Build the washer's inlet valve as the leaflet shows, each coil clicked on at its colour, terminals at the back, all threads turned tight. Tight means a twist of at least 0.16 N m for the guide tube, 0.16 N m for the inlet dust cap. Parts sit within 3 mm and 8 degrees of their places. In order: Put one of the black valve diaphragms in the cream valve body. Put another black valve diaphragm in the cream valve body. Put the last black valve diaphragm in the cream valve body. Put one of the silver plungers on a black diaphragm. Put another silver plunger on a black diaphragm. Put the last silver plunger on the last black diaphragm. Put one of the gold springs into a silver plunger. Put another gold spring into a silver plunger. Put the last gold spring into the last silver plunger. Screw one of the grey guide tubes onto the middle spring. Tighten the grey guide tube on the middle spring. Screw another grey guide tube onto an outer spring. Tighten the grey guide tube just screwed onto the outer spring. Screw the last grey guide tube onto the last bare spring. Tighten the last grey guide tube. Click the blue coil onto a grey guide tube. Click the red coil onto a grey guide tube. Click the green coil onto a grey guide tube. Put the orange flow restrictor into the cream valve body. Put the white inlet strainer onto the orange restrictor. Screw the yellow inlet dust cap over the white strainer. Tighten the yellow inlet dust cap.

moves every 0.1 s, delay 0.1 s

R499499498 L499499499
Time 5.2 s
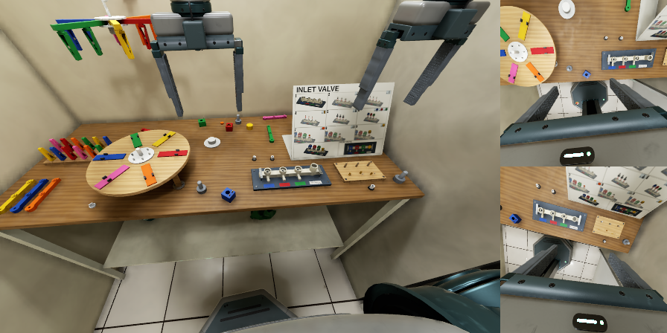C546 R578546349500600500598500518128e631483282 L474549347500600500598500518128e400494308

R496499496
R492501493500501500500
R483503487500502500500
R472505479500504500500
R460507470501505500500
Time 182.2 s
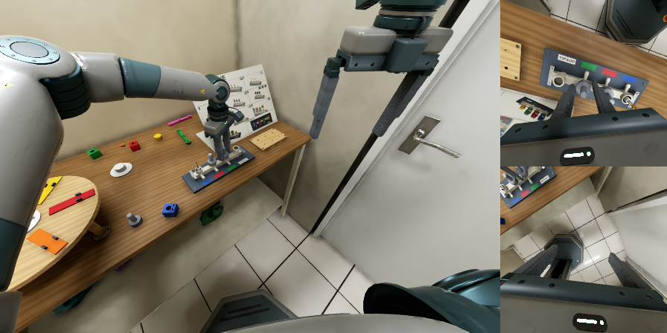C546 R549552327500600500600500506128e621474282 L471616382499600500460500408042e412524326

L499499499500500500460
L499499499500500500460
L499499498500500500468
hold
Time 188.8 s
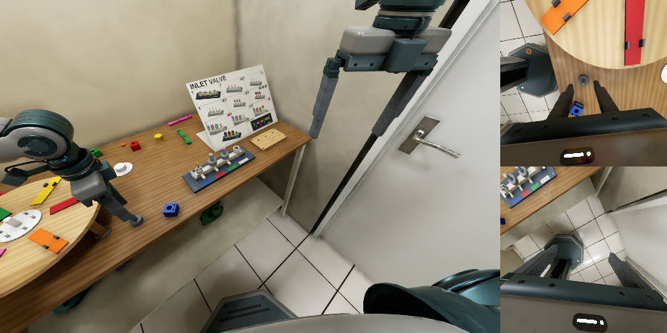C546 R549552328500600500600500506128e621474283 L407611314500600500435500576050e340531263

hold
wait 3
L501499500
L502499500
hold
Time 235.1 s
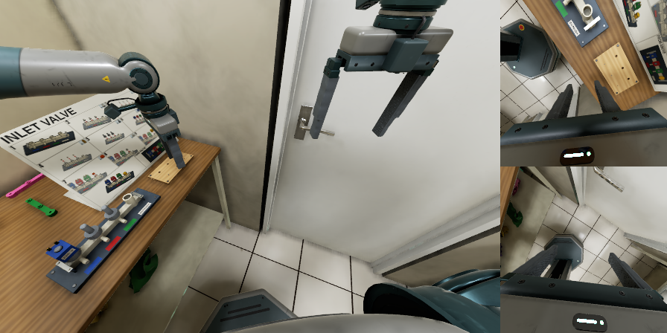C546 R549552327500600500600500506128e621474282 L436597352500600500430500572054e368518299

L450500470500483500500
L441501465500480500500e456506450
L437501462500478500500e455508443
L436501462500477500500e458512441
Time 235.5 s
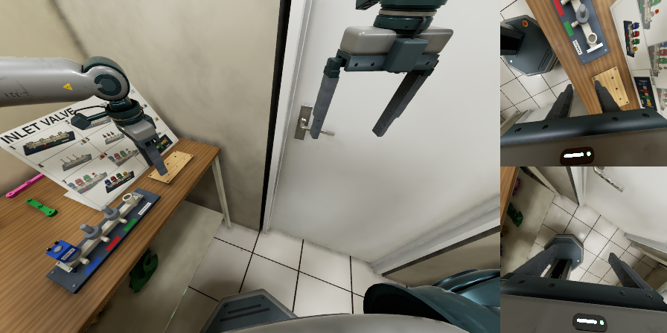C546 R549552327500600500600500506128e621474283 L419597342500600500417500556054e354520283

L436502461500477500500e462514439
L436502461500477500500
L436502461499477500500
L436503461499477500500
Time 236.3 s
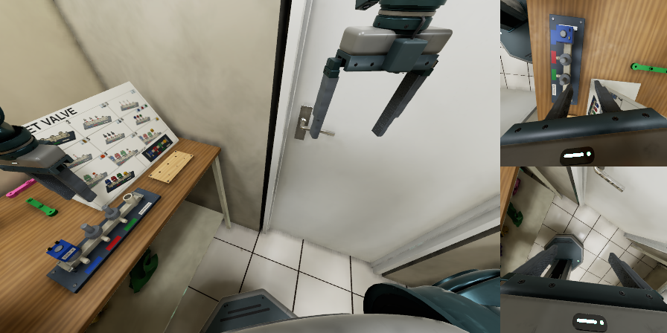C546 R549551328500600500600500506128e621474283 L377600318501600501400501507054e334534243

L437509461499477501500
L438509460499477501500
L438507460500476501500
L437505460500475501500
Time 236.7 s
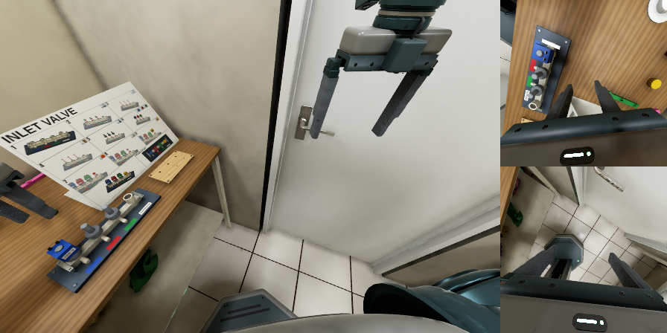C546 R549551328500600500600500506128e621474283 L352604302501600500403501475054e332549218

L435502464500475501500
L433501469499475501500e505519473
L431499475499474501500e504514485
L429498480499474501500
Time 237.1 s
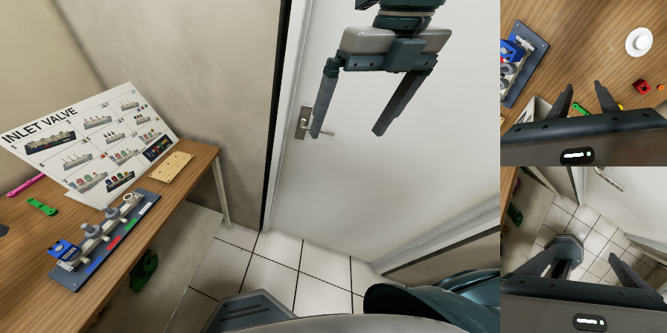C546 R549551328500600500600500506128e621474283 L329605291501600501415501447054e334556207

L427496484500474501500
L427498486500475501500
L429500490500476502500
L433505494499477502500
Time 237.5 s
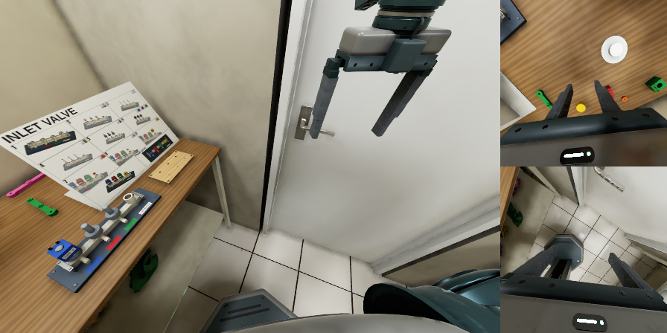C546 R549552328500600500600500506128e621474283 L304605284502600501435502424054e333556208

L448512498499482502500
L464518500500488502500
L481519501
L492515501
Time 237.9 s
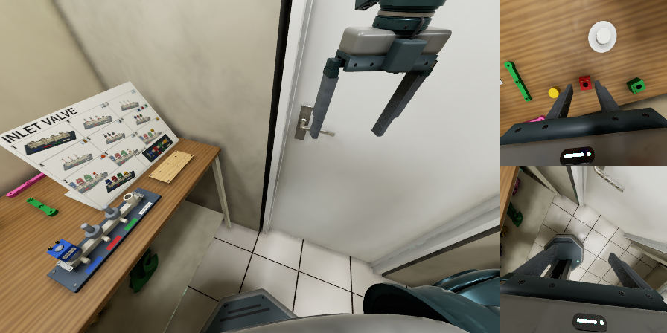C546 R549552328500600500600500506128e622474283 L287611283502600500452501412054e333553213

L499509500
hold
hold
hold
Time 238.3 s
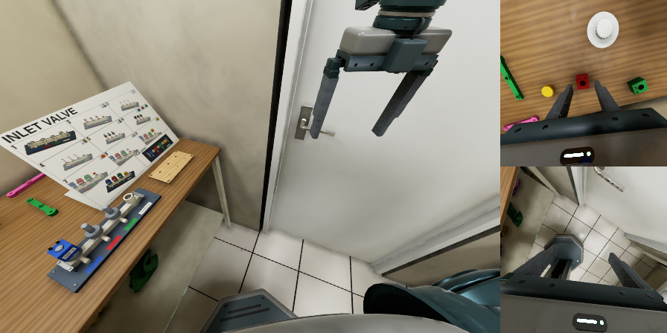C546 R549551328500600500600500506128e621474283 L286614283500600500453500412054e333553213

hold
hold
L502498500
L503497501
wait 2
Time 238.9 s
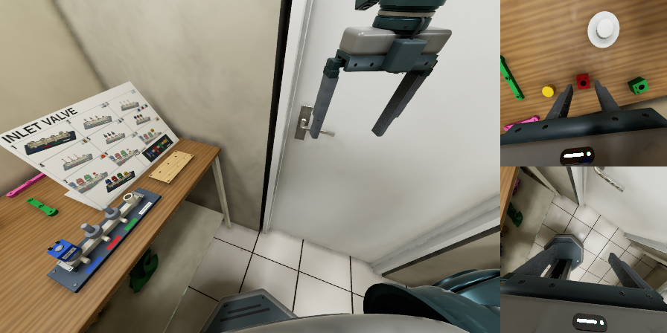C546 R549552328500600500600500506128e621474283 L286614284500600500453500412054e333553212

hold
L501504499
L501510499
L501519499
L501525499
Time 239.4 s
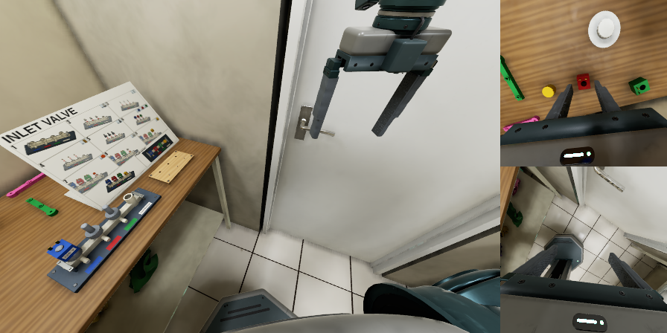C546 R549552328500600500600500506128e621474283 L286616284500600500453500412054e333553213

L501523499
L501517499
hold
L501502499
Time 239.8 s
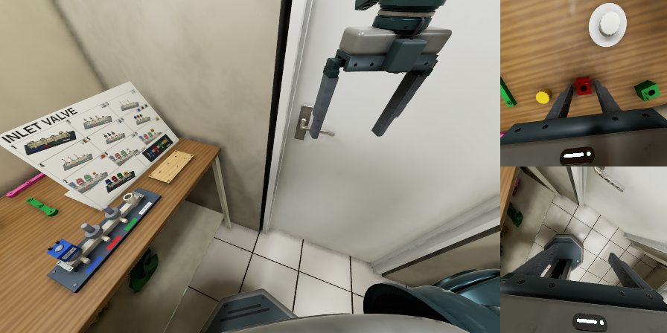C546 R549551328500600500600500506128e622474283 L286623284500600500453500412054e333554212

hold
L501499499500500500460
L501499499500500500460
L501499500500500500460
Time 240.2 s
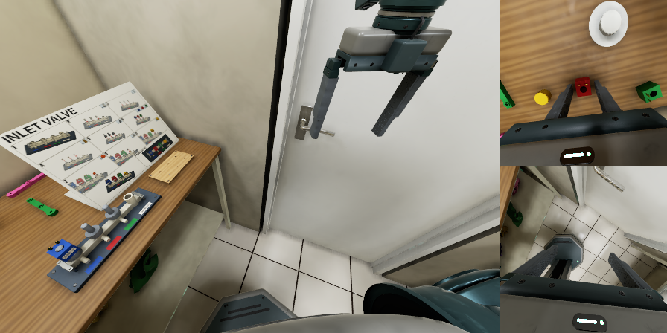C546 R549552328500600500600500506128e621474283 L286624284500600500453500412039e333554212

L501498499500500500490
L501498499500500500490
L501498499500500500490
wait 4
L501493500
L502486500500501500500
L508475501500506500500
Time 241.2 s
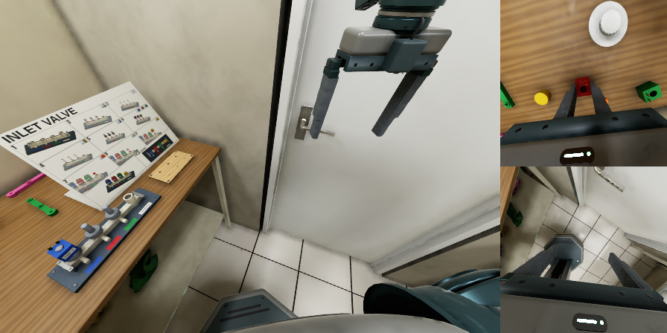C546 R549552328500600500600500506128e621474283 L286624284500600500453500412033e333554213

L517467502500513500500
L534462504500526500500
L550461507500540500500e502505490
L562466509500550500500e502506491
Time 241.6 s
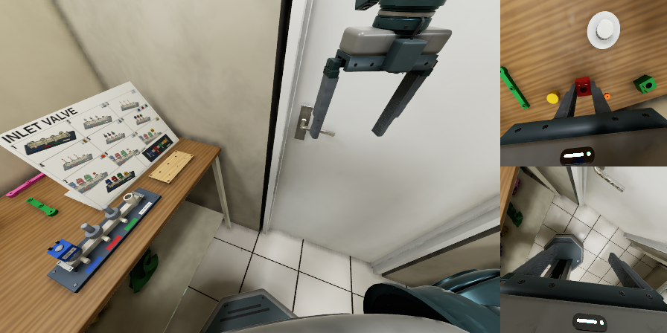C546 R549551328500600500600500506128e622474283 L293613285500600500436500423033e333554209

Re499500500 L568473509499556500500e501506495
L571478510499559499500
L572482511499560499500
L572484511499560499500
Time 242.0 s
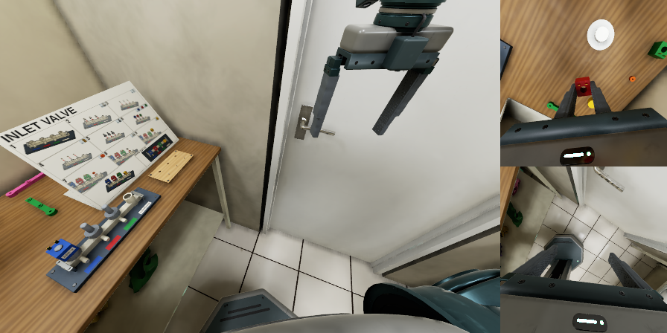C546 R549551328500600500600500506128e621474283 L316603289499600500402499479033e333555208

L572485510500560499500
L573485510500560498500
L573485511499560498500
L572485512499560499500
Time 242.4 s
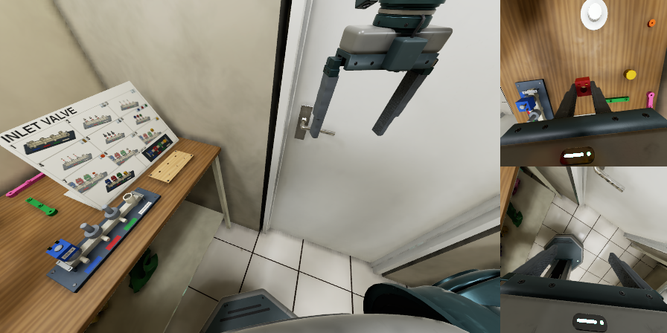C546 R549551328500600500600500506128e621474283 L337599292499600501409498541033e333553210

L572485512499559499500e499477530
L572486511499559499500e499472534
L572486511499559499500e500467537
L570490510500559499500
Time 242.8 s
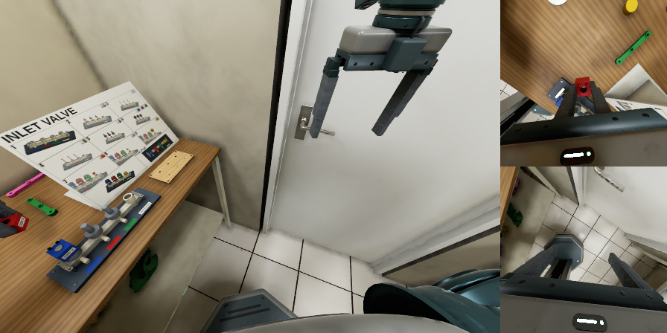C546 R549551328500600500600500506128e621474283 L364594297499600500466499594033e332543223

L567496510500555498500
L554506507499543498500
L538515504499530498500
L521518502500516499500
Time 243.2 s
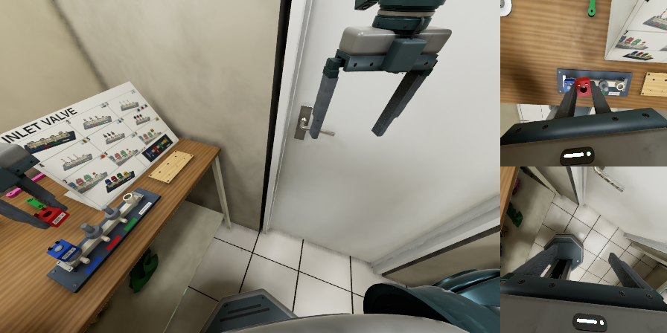C546 R549552328500600500600500506128e621474283 L385593301499600500525500597033e333536235

L509517500
L504510499
hold
hold
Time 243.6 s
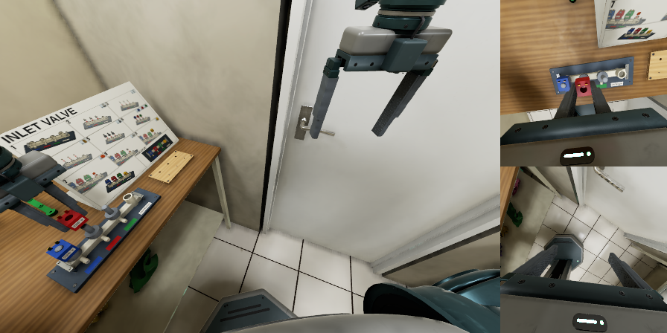C546 R549551328500600500600500506128e621474283 L388599301500600500535500594033e333536237

hold
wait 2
L500500499
hold
L500500499
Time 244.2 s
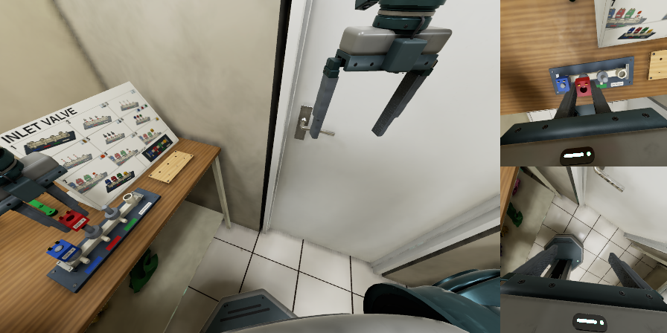C546 R549551328500600500600500506128e621474283 L388599301500600500534500594033e333537237

hold
hold
L501503499
L501507499500501500500
L501511499
